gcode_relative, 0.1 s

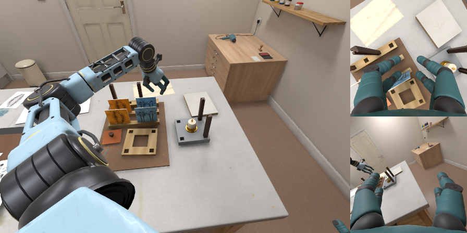R 425 -168 246, 72 68 -16, 57 -70 -43, 112, tips 19 -66 131, 19 66 131, -19 66 131, -19 -66 131. L 493 546 199, 36 13 -93, 34 -94 0, 31, tips 19 24 131, 19 -23 131, -19 -24 131, -19 23 131. Base. Head 45 45. Camera 110 59 623, 50 50 -70, 70 -71 0

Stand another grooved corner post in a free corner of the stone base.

T2 G91 G1 X-3.6 Y26.0 Z0.5 A-0.7 B1.0 C5.8 S31.0
